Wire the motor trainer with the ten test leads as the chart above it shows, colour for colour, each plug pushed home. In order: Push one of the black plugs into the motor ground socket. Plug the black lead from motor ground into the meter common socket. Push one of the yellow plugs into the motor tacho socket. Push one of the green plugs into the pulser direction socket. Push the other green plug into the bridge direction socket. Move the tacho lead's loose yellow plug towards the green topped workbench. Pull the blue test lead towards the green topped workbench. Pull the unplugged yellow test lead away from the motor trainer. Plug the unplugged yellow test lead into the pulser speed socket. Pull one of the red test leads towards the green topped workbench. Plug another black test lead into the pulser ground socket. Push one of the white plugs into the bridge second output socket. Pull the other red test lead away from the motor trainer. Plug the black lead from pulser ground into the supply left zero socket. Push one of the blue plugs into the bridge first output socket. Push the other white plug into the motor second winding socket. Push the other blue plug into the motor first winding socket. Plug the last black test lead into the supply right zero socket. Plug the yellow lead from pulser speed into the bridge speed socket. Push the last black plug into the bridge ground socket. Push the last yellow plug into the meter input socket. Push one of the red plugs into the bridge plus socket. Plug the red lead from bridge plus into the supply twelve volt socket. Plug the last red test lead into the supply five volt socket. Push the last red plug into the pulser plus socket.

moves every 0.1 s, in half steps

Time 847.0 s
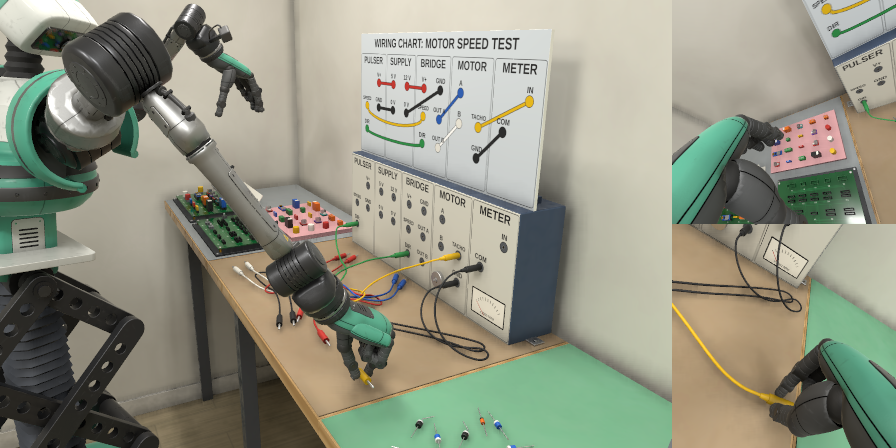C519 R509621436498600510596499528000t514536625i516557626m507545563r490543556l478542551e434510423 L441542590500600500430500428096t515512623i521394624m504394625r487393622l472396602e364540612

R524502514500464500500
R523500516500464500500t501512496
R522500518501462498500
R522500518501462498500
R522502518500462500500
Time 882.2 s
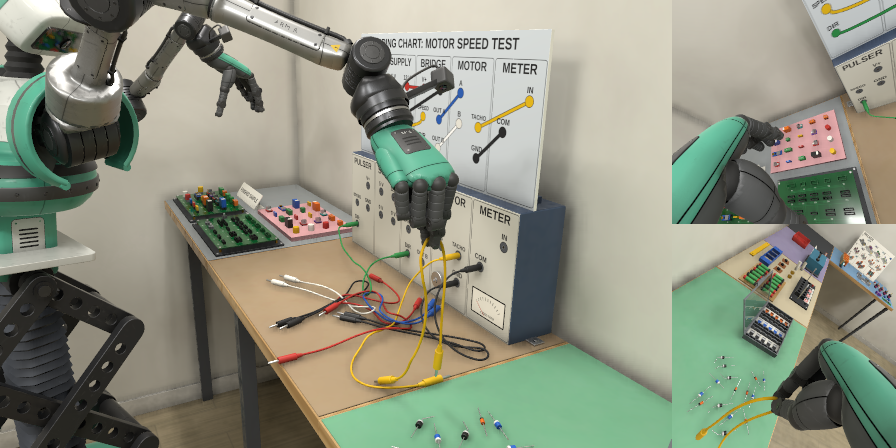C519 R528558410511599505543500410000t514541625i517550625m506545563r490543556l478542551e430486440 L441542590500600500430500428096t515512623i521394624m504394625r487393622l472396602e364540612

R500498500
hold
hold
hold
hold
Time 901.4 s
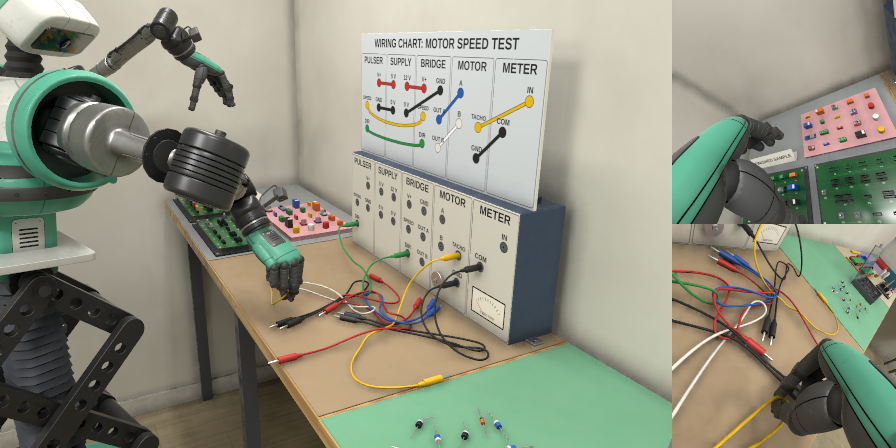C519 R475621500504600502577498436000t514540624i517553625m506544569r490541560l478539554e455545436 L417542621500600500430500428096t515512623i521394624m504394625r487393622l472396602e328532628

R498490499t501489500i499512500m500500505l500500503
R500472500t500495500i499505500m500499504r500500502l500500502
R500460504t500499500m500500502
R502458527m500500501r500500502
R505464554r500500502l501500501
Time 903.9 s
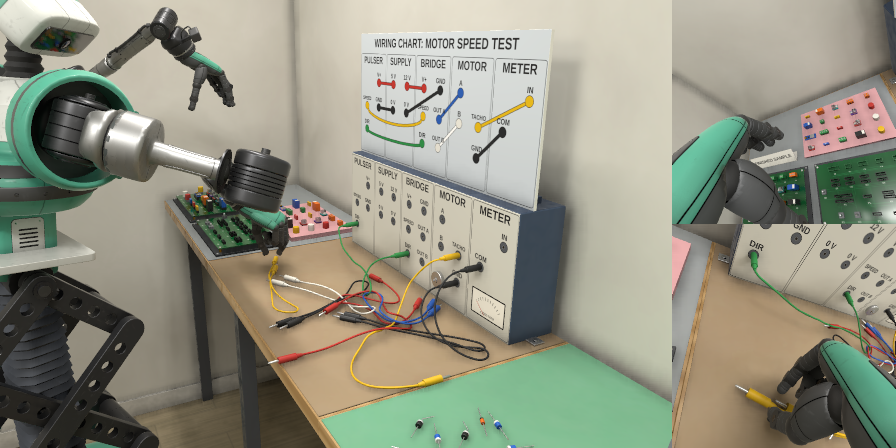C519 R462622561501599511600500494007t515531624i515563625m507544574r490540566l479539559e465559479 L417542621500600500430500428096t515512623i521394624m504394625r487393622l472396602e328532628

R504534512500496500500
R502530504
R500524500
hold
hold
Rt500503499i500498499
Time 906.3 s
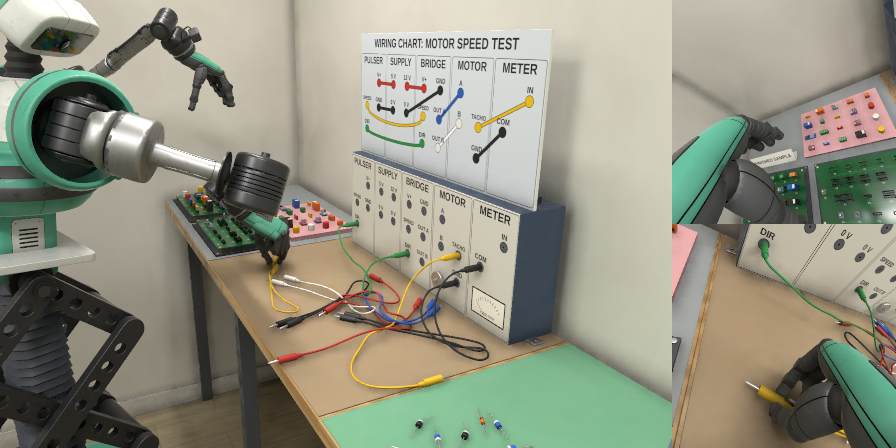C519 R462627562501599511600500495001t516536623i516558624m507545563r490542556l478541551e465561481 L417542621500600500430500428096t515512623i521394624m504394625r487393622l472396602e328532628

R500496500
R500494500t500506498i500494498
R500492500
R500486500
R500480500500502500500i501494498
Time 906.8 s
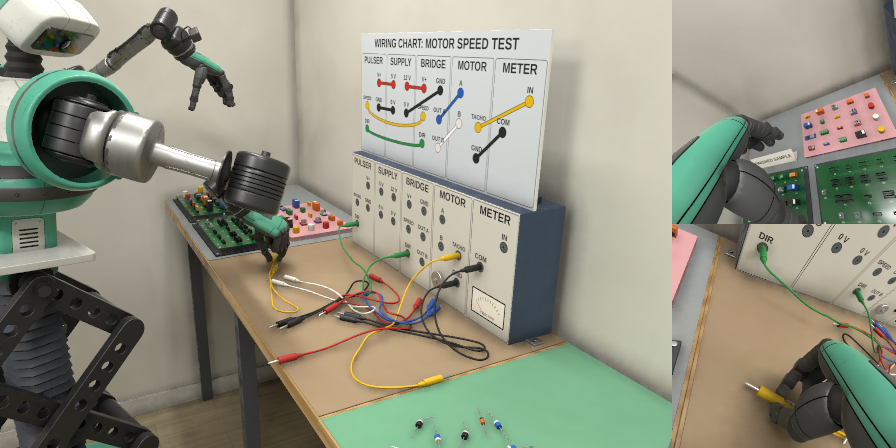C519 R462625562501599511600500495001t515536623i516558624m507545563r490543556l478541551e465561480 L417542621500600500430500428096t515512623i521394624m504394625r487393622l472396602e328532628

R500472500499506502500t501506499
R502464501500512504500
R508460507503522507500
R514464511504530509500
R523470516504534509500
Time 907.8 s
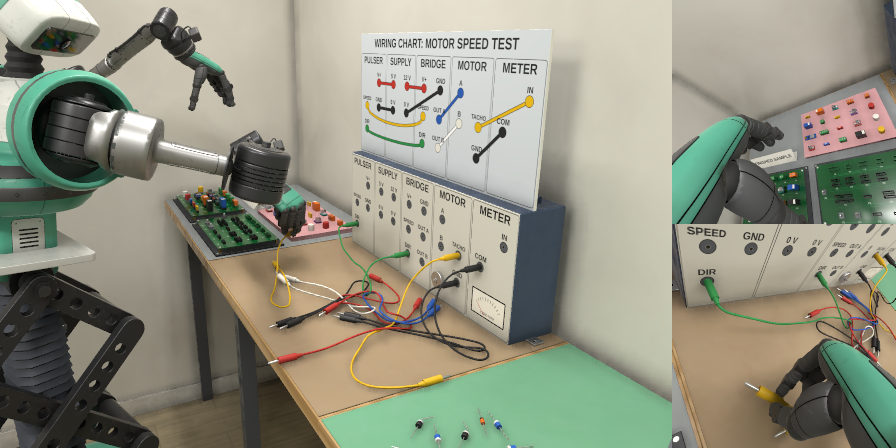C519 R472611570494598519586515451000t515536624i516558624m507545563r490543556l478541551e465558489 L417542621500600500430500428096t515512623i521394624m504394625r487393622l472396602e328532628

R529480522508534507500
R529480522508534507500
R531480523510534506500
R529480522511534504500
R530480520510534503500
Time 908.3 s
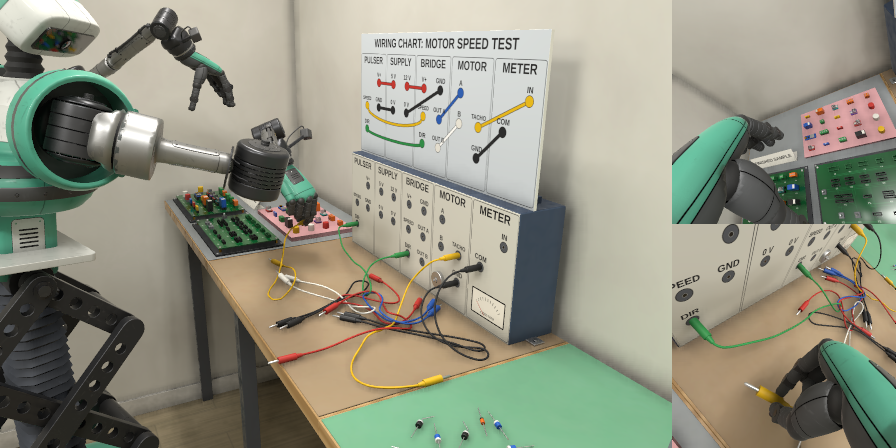C519 R479606576497596529566524429000t515536624i516558624m507545563r490543556l478541551e464558496 L417542621500600500430500428096t515512623i521394624m504394625r487393622l472396602e328532628

R529480522510534503500
R528480524511536504500
R529480522512536503500
R529482522511534502500
R532488521509532501500e494488526
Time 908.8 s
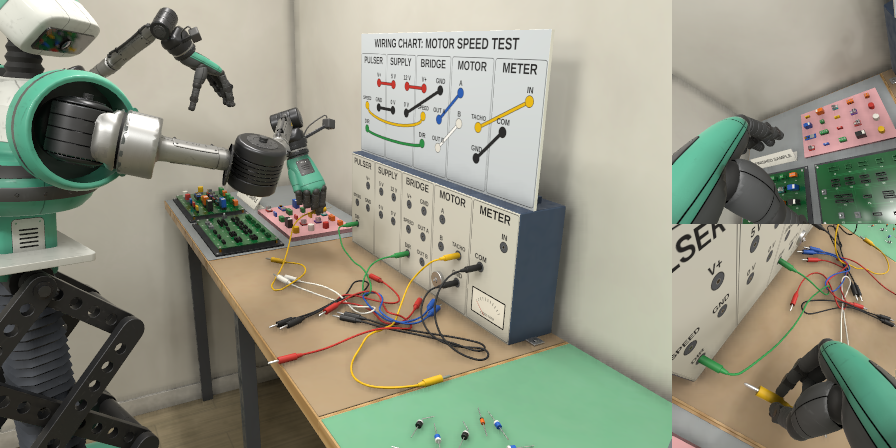C519 R487601582504593538541533415000t515536624i516558624m507545563r490543556l478541551e462557503 L417542621500600500430500428096t515512623i521394624m504394625r487393622l472396602e328532628

R534494520507522500500
R534496518
R524498510503504499500
hold
R501498498500500500500t502507498
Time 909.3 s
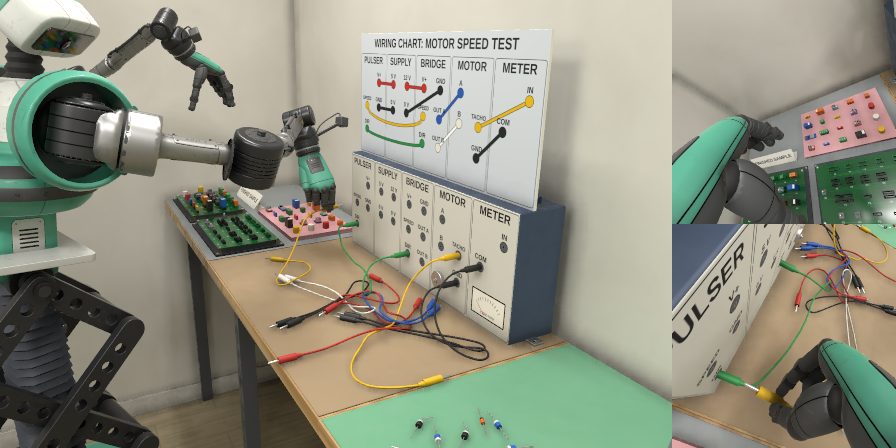C519 R493601585507591540534535413000t515536624i516558624m507545563r490543556l478541551e460555507 L417542621500600500430500428096t515512623i521394624m504394625r487393622l472396602e328532628

R498498499
hold
R502500501
R516500508
R531500514501498498500
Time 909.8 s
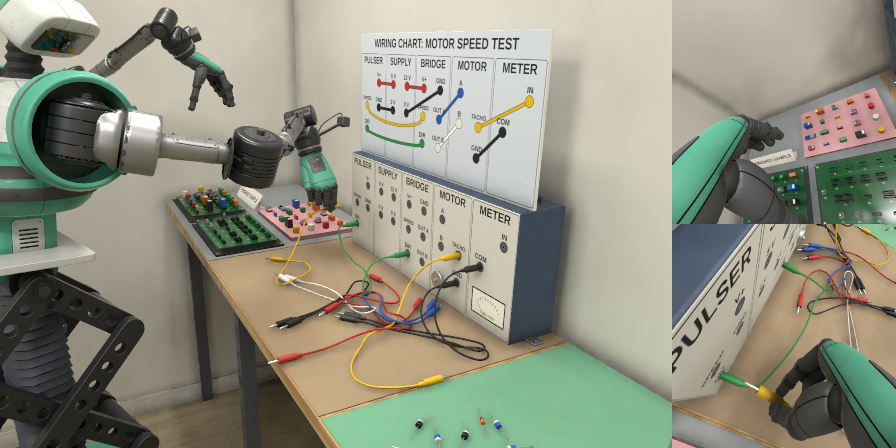C519 R495601586507592540534535413000t516536624i516558624m507545563r490543556l478541551e460555508 L417542621500600500430500428096t515512623i521394624m504394625r487393622l472396602e328532628

R538500518
R536500517
R529500515498498499500
R520498510
R510498506
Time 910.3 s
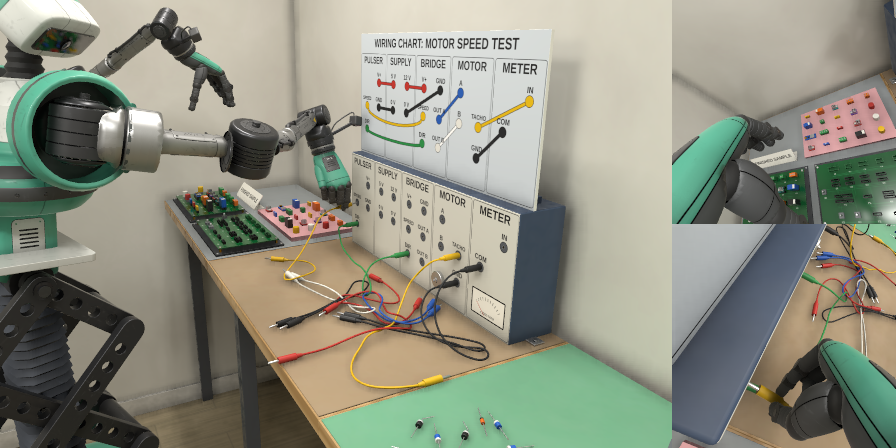C519 R503601589507592539536534413000t516536624i516558624m507545563r490543556l478541551e457552515 L417542621500600500430500428096t515512623i521394624m504394625r487393622l472396602e328532628

hold
hold
hold
hold
R495500497
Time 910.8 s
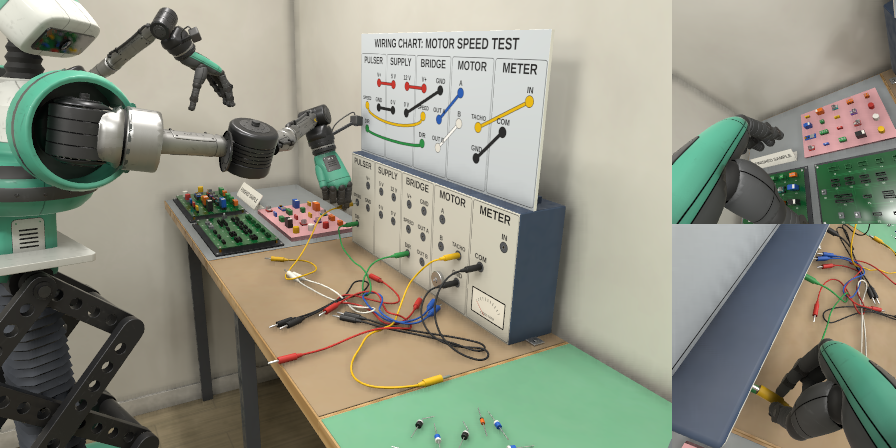C519 R503601589507592539536534413000t516536624i516558624m507545563r490543556l478541551e457552515 L417542621500600500430500428096t515512623i521394624m504394625r487393622l472396602e328532628

R490500494
R480500490
R477498488
R477498488
R481498489
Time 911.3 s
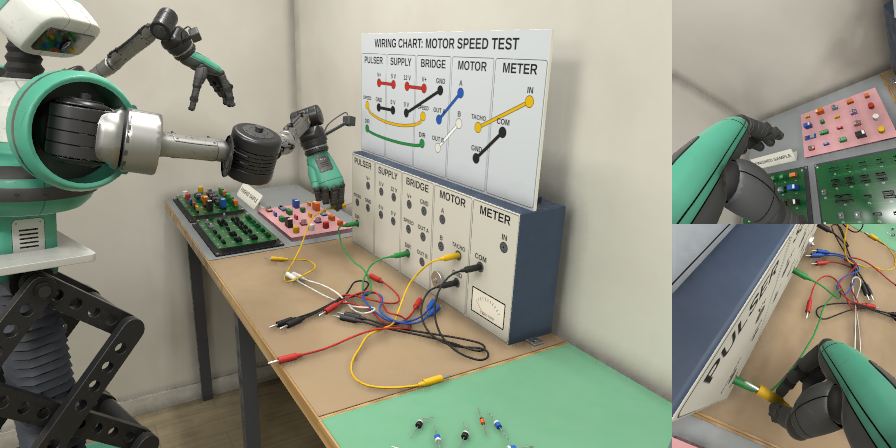C519 R498601587507592540536534413000t516536624i516558624m507545563r490543556l478541551e459554511 L417542621500600500430500428096t515512623i521394624m504394625r487393622l472396602e328532628

R488500493
hold
R500500500
hold
R502500501
R510500506
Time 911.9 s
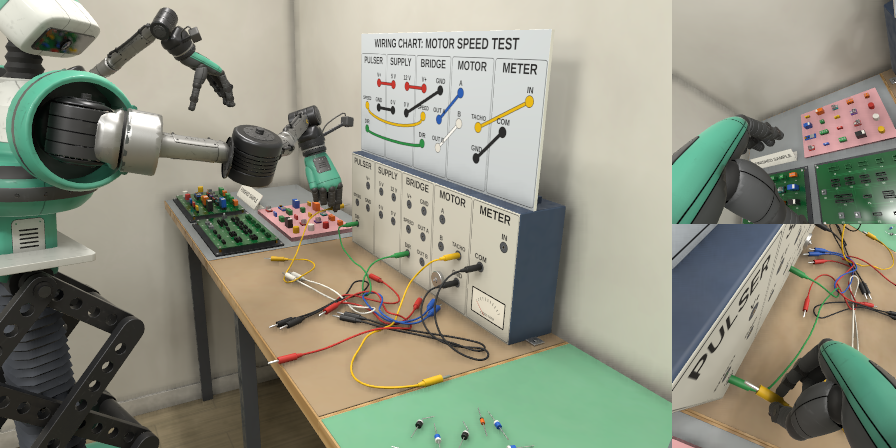C519 R497601586507592539536534413000t516536624i516558624m507545563r490543556l478541551e459555510 L417542621500600500430500428096t515512623i521394624m504394625r487393622l472396602e328532628

R519502511500498500500
R522502511
R520502510501498498500
R516500508
R513500505
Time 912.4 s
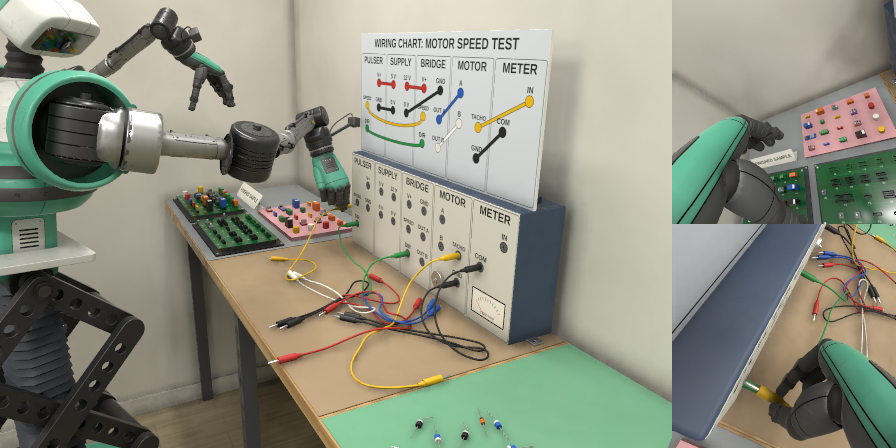C519 R502602589507592540537535414000t516536624i516558624m507545563r490543556l478541551e458553514 L417542621500600500430500428096t515512623i521394624m504394625r487393622l472396602e328532628

R508498502
hold
Rt499502499i500498500
Rt498496502i499506503m499499512r500498510l501498509
Rt498498502i499503503
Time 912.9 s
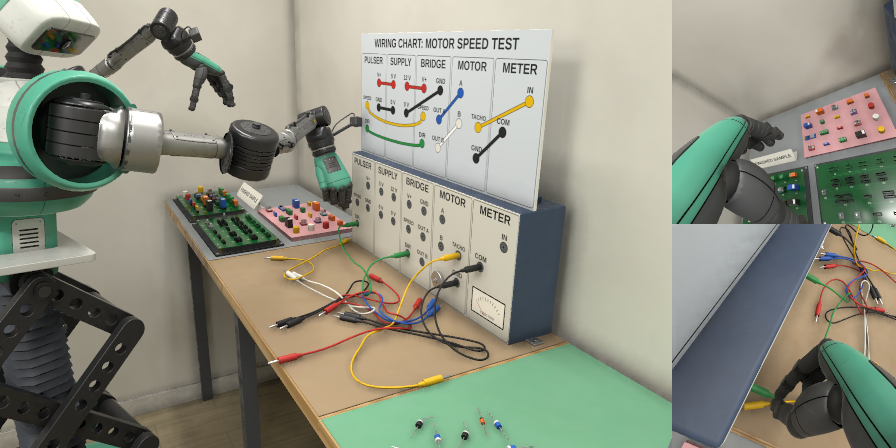C519 R503602589507591540537535414000t516541622i517554623m507545563r490543556l478541551e457553515 L417542621500600500430500428096t515512623i521394624m504394625r487393622l472396602e328532628

Rt499500502i500500502
Rt500503500i501495500
R495498497498498499500t500495500i499503499
R480496486493494496500t500491500i499507500
R464494474488488493500i499508500
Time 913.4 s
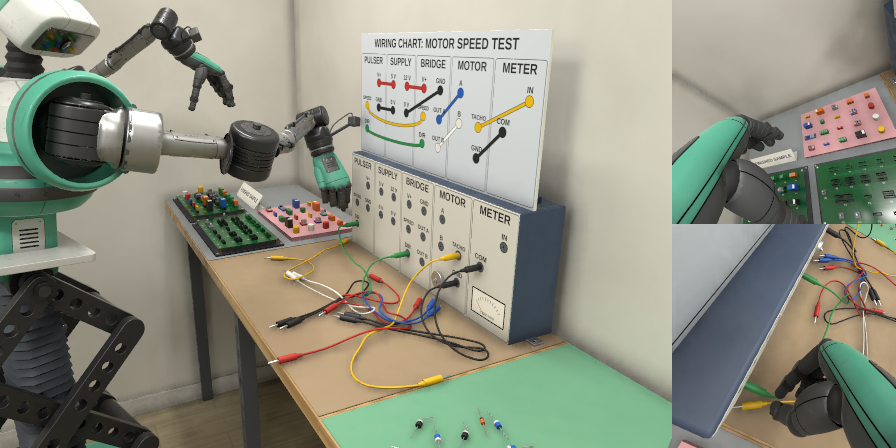C519 R501602588507592538539533414000t515536624i516558625m506544574r490541566l479539560e458553513 L417542621500600500430500428096t515512623i521394624m504394625r487393622l472396602e328532628

R452492464485482491500
R449494460483476490500
R457500463485470491500
R467504469486466492500
R475508471490466494500
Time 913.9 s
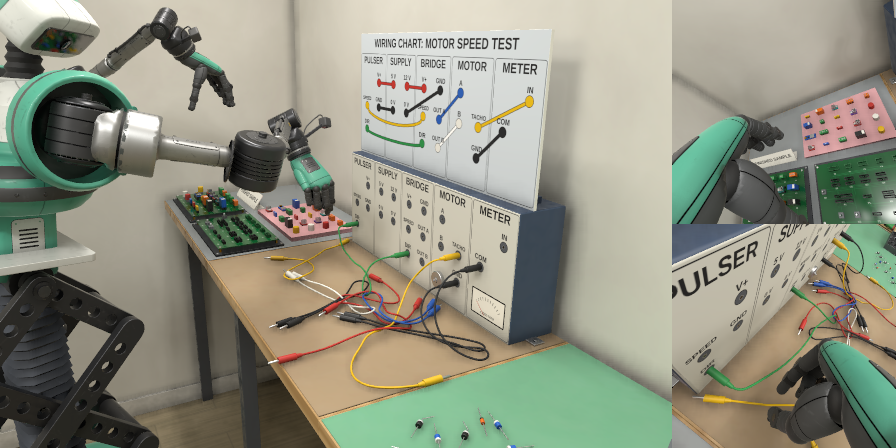C519 R491601579508596528560518422007t515531624i516562626m506544575r490541566l479539560e462556503 L417542621500600500430500428096t515512623i521394624m504394625r487393622l472396602e328532628

R477510472489464496500e513496459
R477508472490464497500
R479506473491464495500
R477510472491464495500
R479510473491464495500
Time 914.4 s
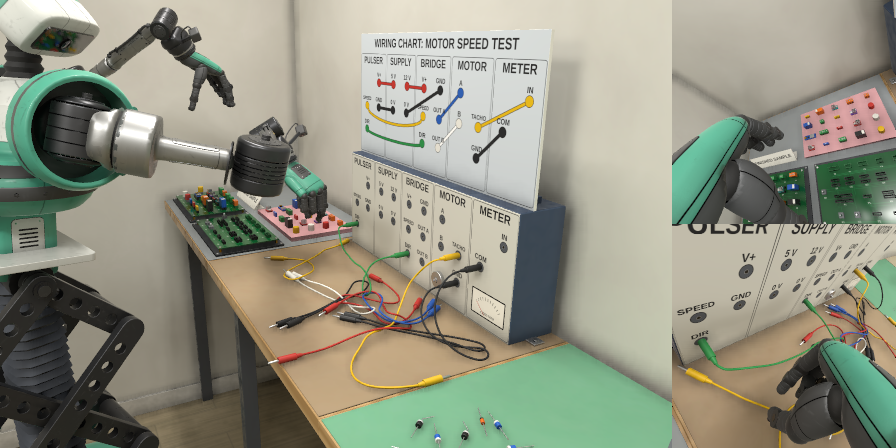C519 R485603572505597522582508444007t515531624i516562626m506544575r490541566l479539560e465556492 L417542621500600500430500428096t515512623i521394624m504394625r487393622l472396602e328532628

R479510473490464497500
R479508473490466494500
R476508474490466494500
R479508476491468495500
R488504486
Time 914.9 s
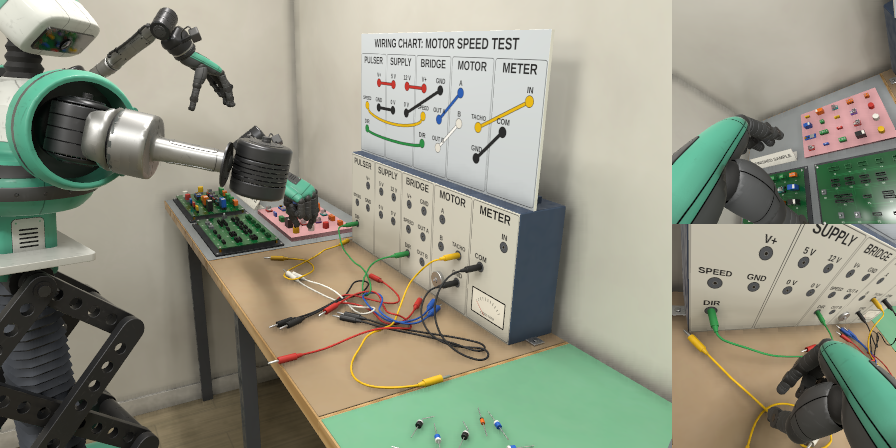C519 R479606565504599515596500471007t515531624i516562626m506544575r490541566l479539560e466555482 L417542621500600500430500428096t515512623i521394624m504394625r487393622l472396602e328532628

hold
hold
R501504479499496502500e503490479
R499508455497492501500
R498510433497490501500
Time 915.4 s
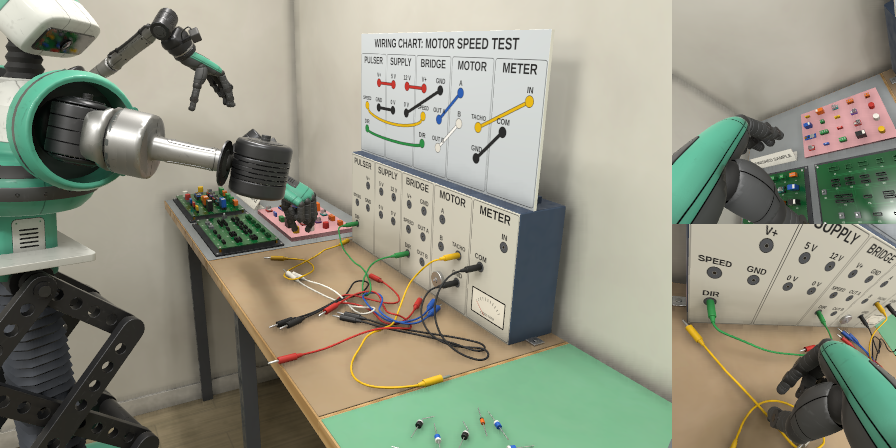C519 R478607561503599514597500476007t515531624i516562626m506544575r490541566l479539560e467554477 L417543621500600500430500428096t515512623i521394624m504394625r487393622l472396602e328533628

R497512424497488501500
R497514419497488501500
R498516417497488501500
R499514420497488501500
R498514425496488500500
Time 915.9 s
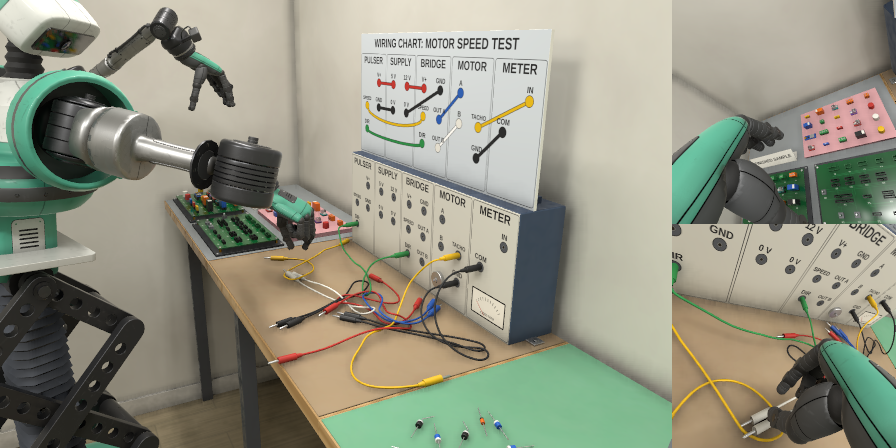C519 R478611541502599512599500486007t515531624i516562626m506544575r490541566l479539560e464550455 L417542621500600500430500428096t515512623i521394624m504394625r487393622l472396602e328532628

R497512435497490501500
R497510450497492501500
R499504471
hold
R500500500
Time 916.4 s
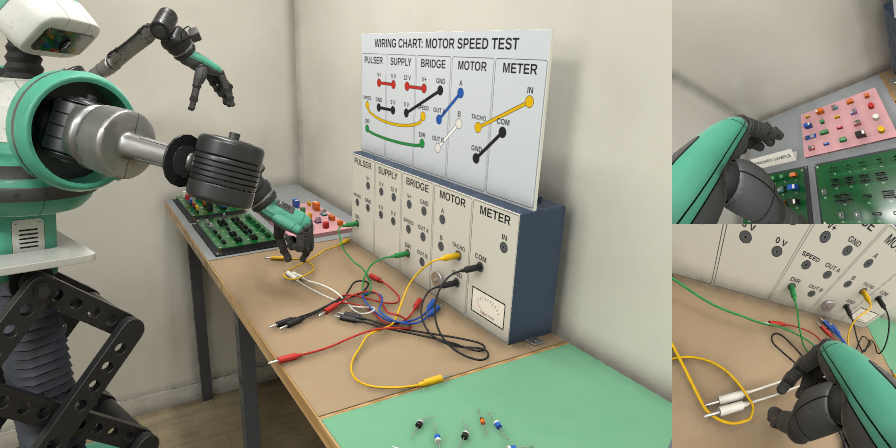C519 R477613530501600510600500492007t515531624i516562626m506544575r490541566l479539560e460547444 L417542621500600500430500428096t515512623i521394624m504394625r487393622l472396602e328532628

hold
R500500504
R494500529
R491500555500498500500
R490500564500490500500
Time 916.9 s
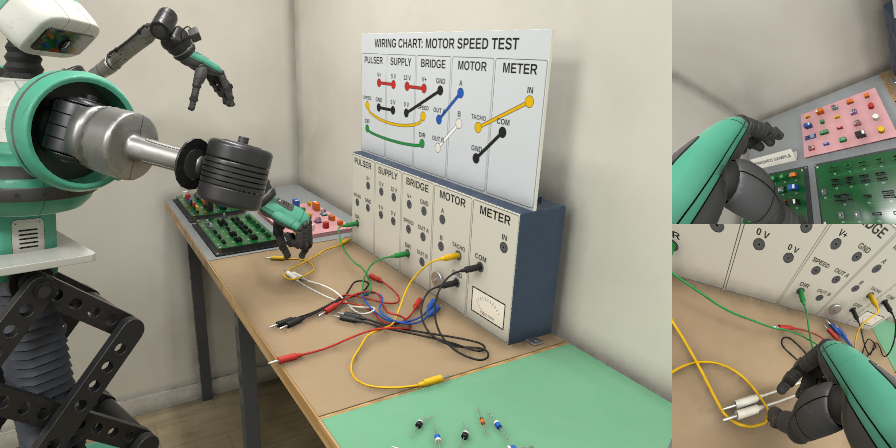C519 R476613537501600510600500493007t515531624i516562626m506544575r490541566l479539560e462549449 L417542620500600500430500428096t515512623i521394624m504394625r487393622l472396602e328532628

R491500555500478500500e513506536
R493500543500466500500e506494513
R494500534500456500500
R494500534502448501500
R495500536502444501500
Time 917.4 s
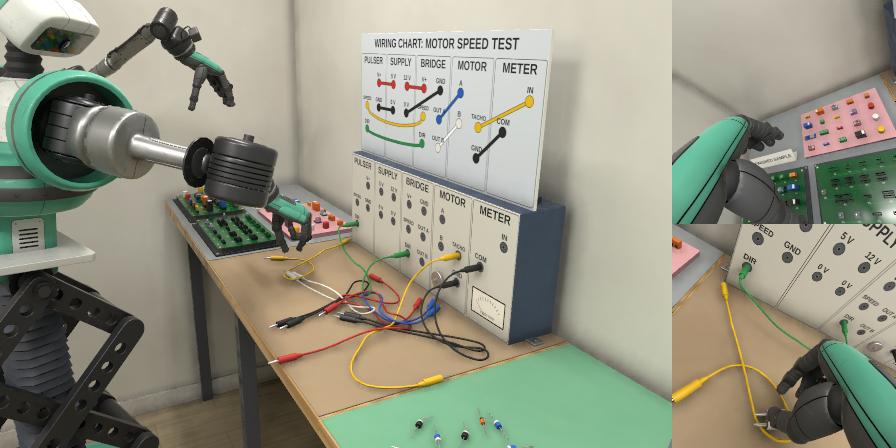C519 R474613548497600509596500528007t515531624i516562626m506544575r490541566l479539560e463549453 L417542620500600500430500428096t515512623i521394624m504394625r487393622l472396602e328532628

R495500539502442501500
R494498541503442499500
R494498541503440499500
R494500538500440500500
R494500538500442500500
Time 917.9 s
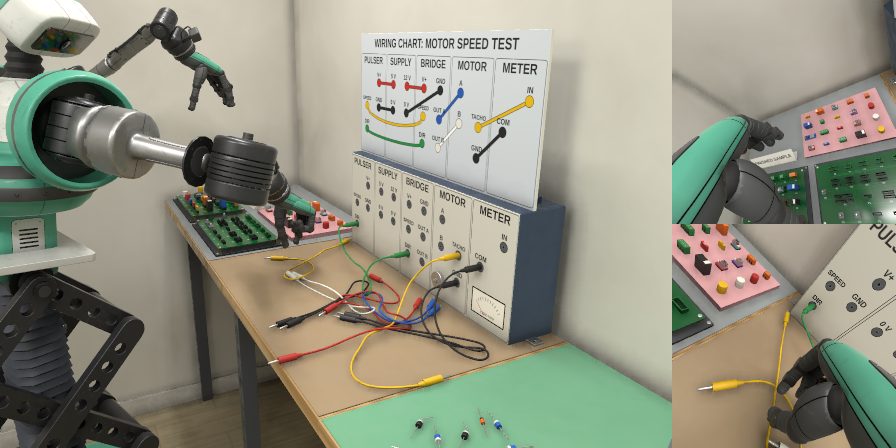C519 R473613558493600506569501572007t515531624i516562626m506544575r490541566l479539560e463549453 L417542621500600500430500428096t515512623i521394624m504394625r487393622l472396602e328532628

R493500540502442501500
R494500541502442501500
R494502538500442500500e511494532
R494504534500446500500
R495510527502452501500
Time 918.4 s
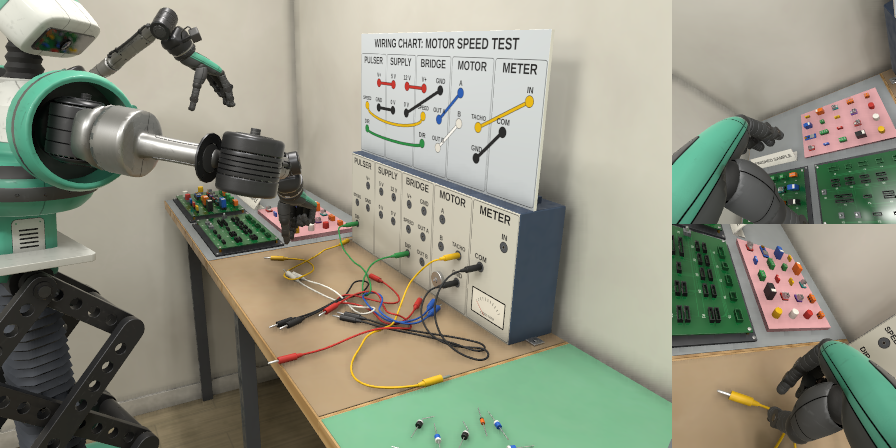C519 R471614567490600502527501596007t515531624i516562626m506544575r490541566l479539560e466548460 L417542621500600500430500428096t515512623i521394624m504394625r487393622l472396602e328532628

R498522515502464501500
R499528506500474500500
R499520502500486500500
hold
hold
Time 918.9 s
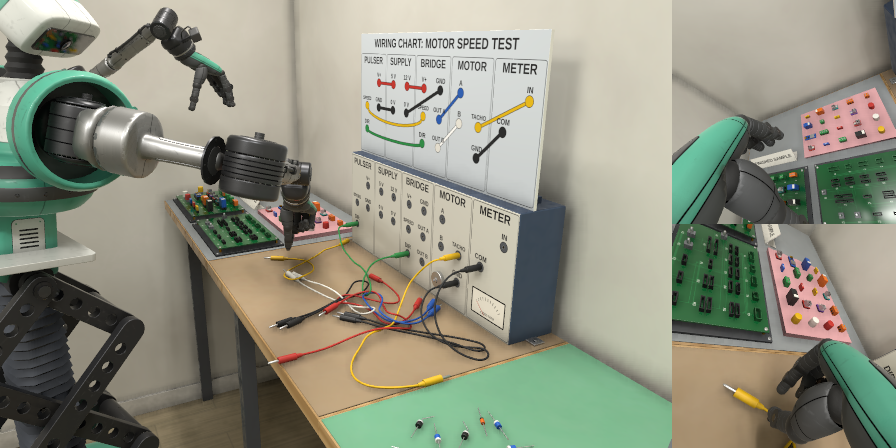C519 R471618569490599500511501599007t515531624i516562626m506544575r490541566l479539560e466550464 L417542621500600500430500428096t515512623i521394624m504394625r487393622l472396602e328532628

hold
hold
R485510498500502500500
R472522500501504498500
R472532500
R486532501500502500500
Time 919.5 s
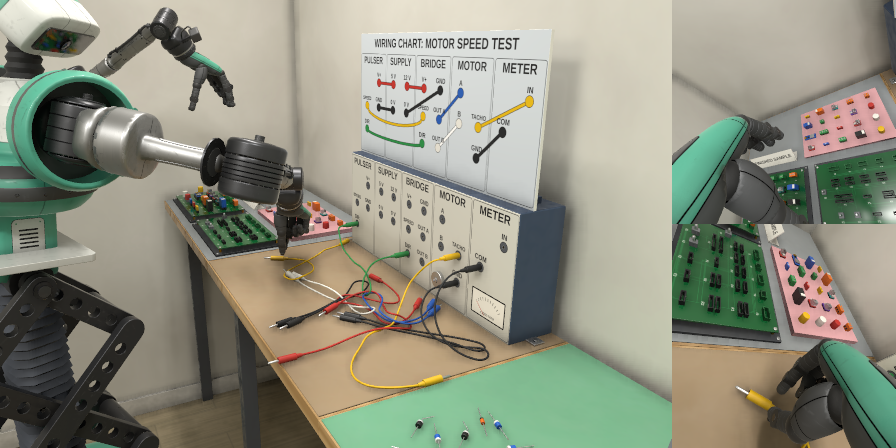C519 R467622569490600501513500599007t515531624i516562626m506544575r490541566l479539560e466552464 L417542621500600500430500428096t515512623i521394624m504394625r487393622l472396602e328532628

R496530500
R500522500
R498512499
hold
hold
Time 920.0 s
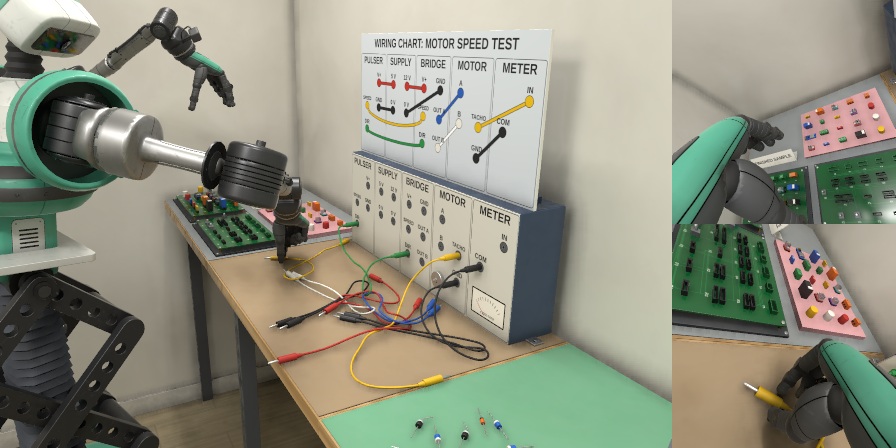C519 R467627569490600501513501599007t515531624i515562625m506544575r490541566l479539560e466553465 L417542621500600500430500428096t515512623i521394624m504394625r487393622l472396602e328532628

hold
R498502499500500500500t500504500i500498500
Rt500506500i500495500
hold
R499504497t500505500i501494500
R499504497t500501500i501493500
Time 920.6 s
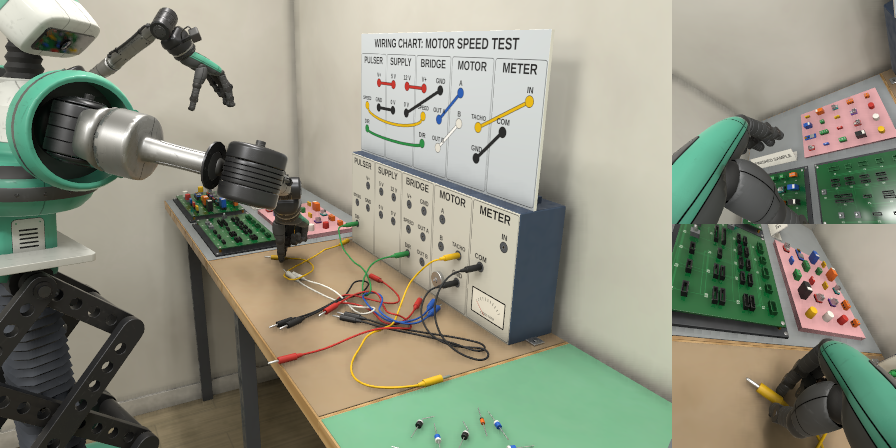C519 R467627569490600501514500599001t515536625i515560626m506544574r490541566l479539560e466554465 L417542621500600500430500428096t515512623i521394624m504394625r487393622l472396602e328532628

Rt500504498i501494498m500500499l500500499
Rt501509497i502490496m500500497r500500497l500500497
hold
R499504497t501510498i502490497m500500497r500500497
Ri501490497m500500497r500500497l501501498
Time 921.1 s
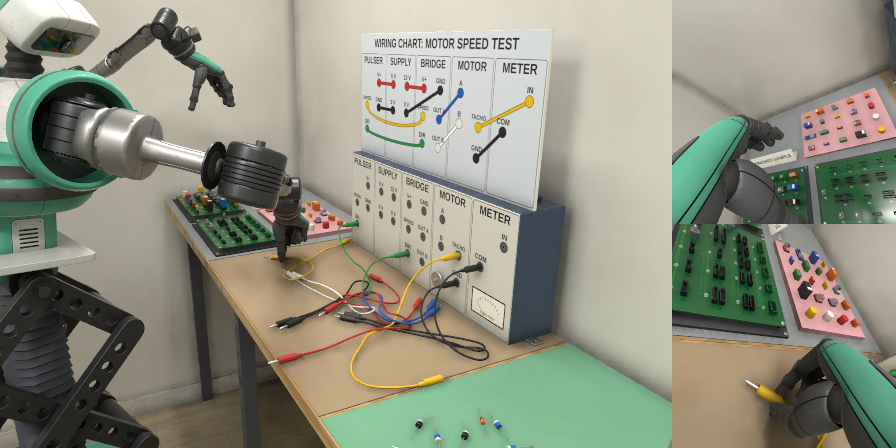C519 R467627569490600501514500599000t515537624i516558626m506544572r490541563l479539557e466554465 L417542621500600500430500428096t515512623i521394624m504394625r487393622l472396602e328532628

Rt501509497m500500497l501501498
Rm500500497r500500497l501501498
Rm500500497r500500497l500500498
hold
Rm500500497r500501497l500500498
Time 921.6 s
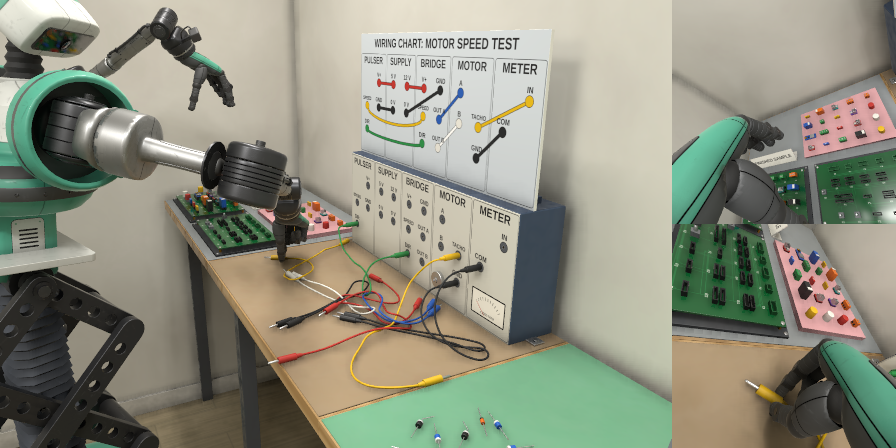C519 R466627569490600501514500599000t515537624i516558626m506544567r490541559l479540553e466554465 L417542621500600500430500428096t515512623i521394624m504394625r487393622l472396602e328532628

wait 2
Rt502510497i502489497m500500498r499501499l500501499
R499502497m500500498l500501499
R499500497r499501499l500501499
R499498497t501511497r500501499
R499496497
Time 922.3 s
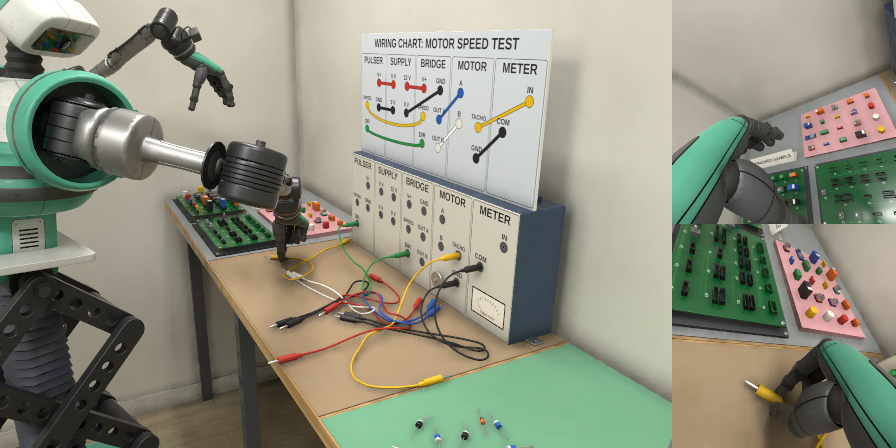C519 R466627569490600501514500599000t515537624i516558626m506545564r490542556l478542552e466553464 L417542621500600500430500428096t515512623i521394624m504394625r487393622l472396602e328532628

R500492500
R500486500
R500480500
R503468499500502507500
R505454499502504513500
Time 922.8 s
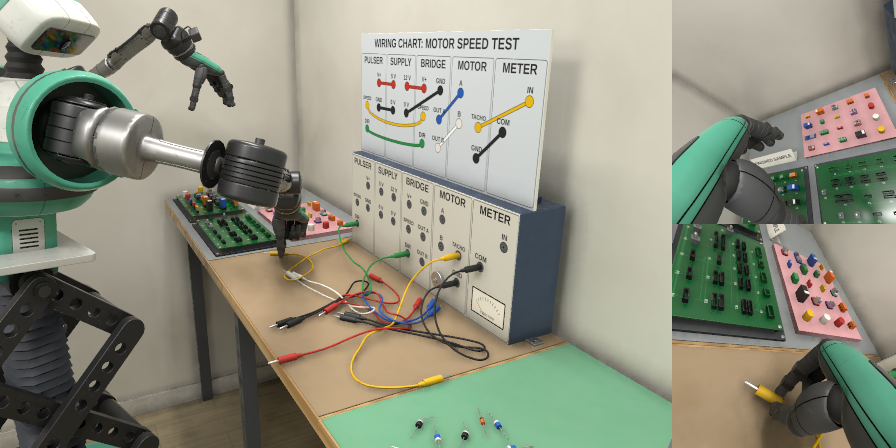C519 R466623569489599501514501599000t515537625i516558626m506545564r490543556l478542551e466552463 L417542621500600500430500428096t515512623i521394624m504394625r487393622l472396602e328532628

R508446498504506516500
R507444497504508516500
R504444498502516515500e499480486
R502442501502526513500e500474481
R499444502504534509500
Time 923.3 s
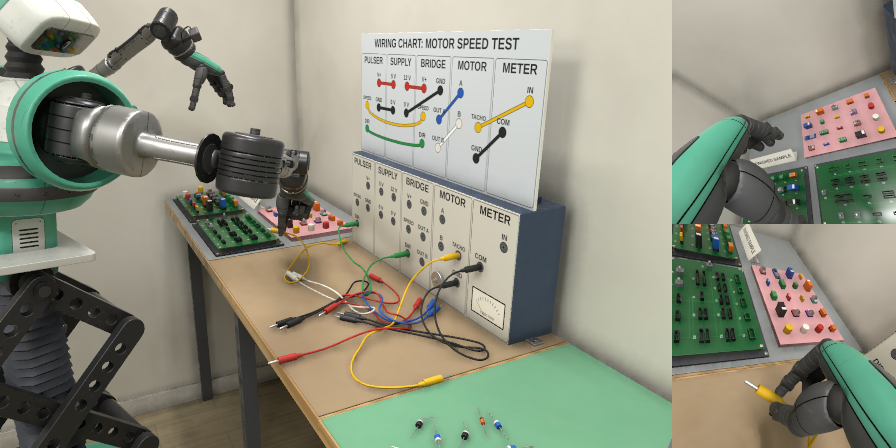C519 R467608568476597507526500597000t515537625i516558626m506545564r490543556l478542551e466548459 L418542621500600500430500428096t515512623i521394624m504394625r487393622l472396602e328532628

R497448501502538508500
R497450501503538507500
R496450502503538507500
R498452503503540507500
R498458503501540505500
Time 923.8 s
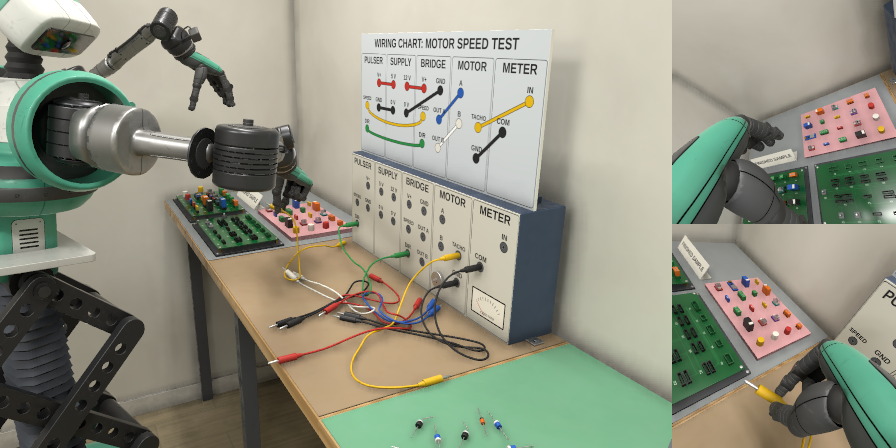C519 R467597569474595517553499585000t515537625i516558626m506545564r490543556l478542551e465544456 L417542621500600500430500428096t515512623i521394624m504394625r487393622l472396602e328532628

R497466505502538504500
R498472508501538503500t502510497i501489496m500501499
R499480509499538502500
R501482510500540500500
R504484509500540500500
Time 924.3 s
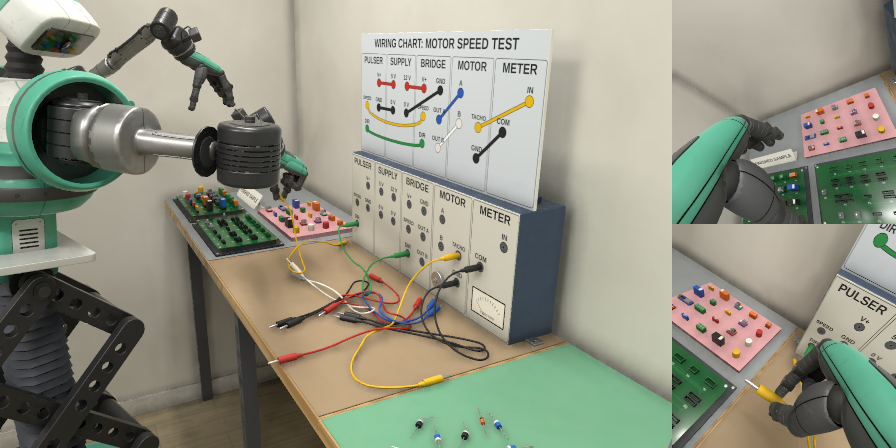C519 R467589571479594526579500562000t515537625i516558626m506546563r490543556l478542551e466544459 L417542621500600500430500428096t515512623i521394624m504394625r487393622l472396602e328532628

R501484510502540501500e508494533
R501484510500540500500
R501484510500540500500
R503484511500538500500
R506486510500538500500
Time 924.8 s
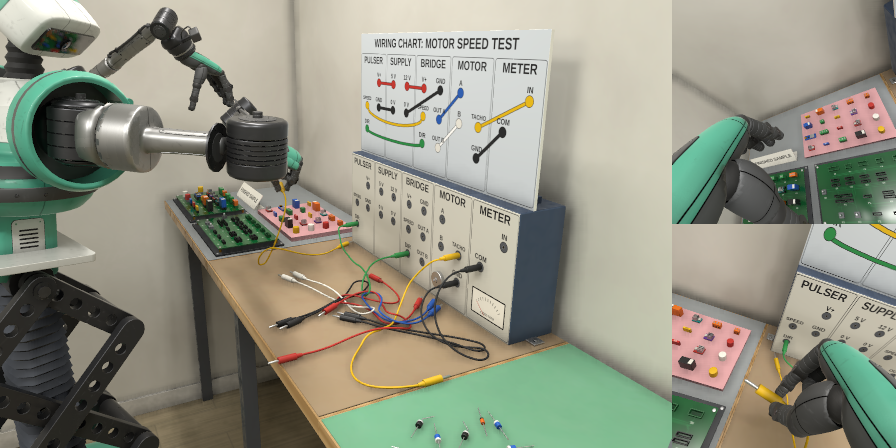C519 R468585574490594533596500527000t515537625i516558626m506546563r490543556l478542551e468543468 L417542621500600500430500428096t515512623i521394624m504394625r487393622l472396602e328533628

R506490510499538502500
R507496511500538504500
R513502513499538506500
R519508511498538508500
R522512511498538511500e498500543
